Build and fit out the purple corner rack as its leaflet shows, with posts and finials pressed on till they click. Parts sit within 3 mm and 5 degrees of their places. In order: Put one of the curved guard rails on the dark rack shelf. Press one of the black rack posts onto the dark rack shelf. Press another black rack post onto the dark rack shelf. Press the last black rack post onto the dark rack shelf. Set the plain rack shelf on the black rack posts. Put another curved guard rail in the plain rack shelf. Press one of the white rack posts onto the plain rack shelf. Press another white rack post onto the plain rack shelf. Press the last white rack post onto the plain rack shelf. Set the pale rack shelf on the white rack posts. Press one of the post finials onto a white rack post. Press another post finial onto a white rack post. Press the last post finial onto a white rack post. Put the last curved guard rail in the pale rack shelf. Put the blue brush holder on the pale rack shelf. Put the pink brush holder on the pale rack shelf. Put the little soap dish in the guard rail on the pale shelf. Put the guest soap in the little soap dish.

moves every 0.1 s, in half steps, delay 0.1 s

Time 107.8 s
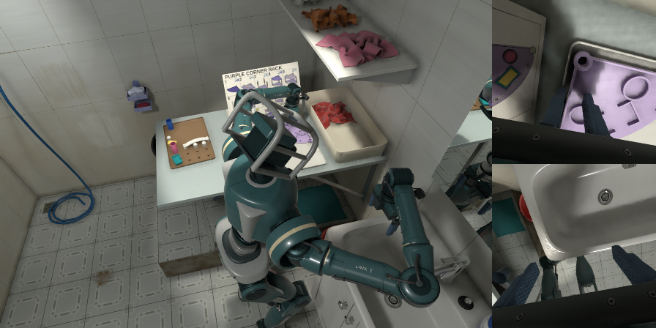C548 R602740396501600500520500402110e595702323 L547792584499600501522501402020e487718544

hold
hold
hold
L500504500
L500506500
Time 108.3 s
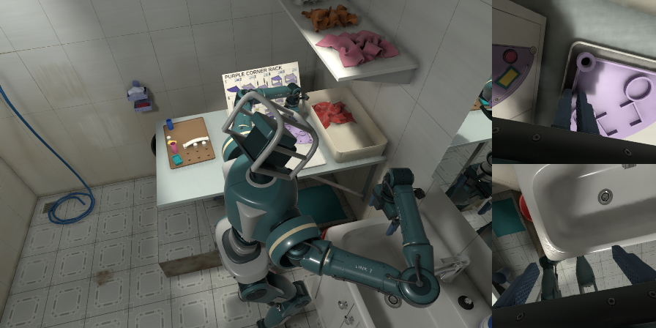C548 R602740396501600500520500402110e595702323 L547792584499600501522501402009e487718544

L500506500
hold
L500502500
L500500500500500500491
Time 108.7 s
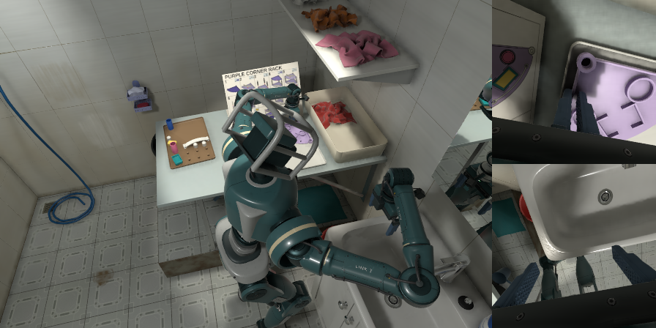C548 R602740396501600500520500402110e595702323 L547793584499600501522501402009e487719544

L500500500
hold
hold
L500498500
L500482500
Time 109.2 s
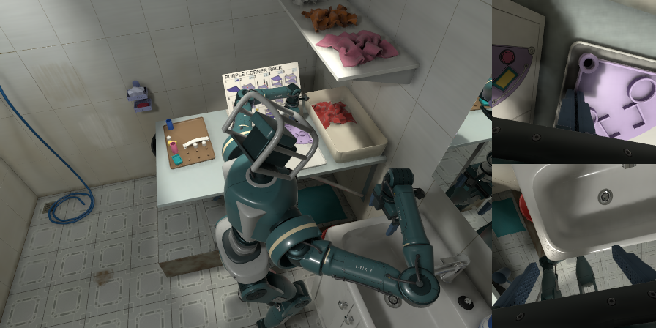C548 R602740396501600500520500402110e595702323 L547793584499600501522501402002e487719544

L500462500
L499438498
L499422498
L499406498
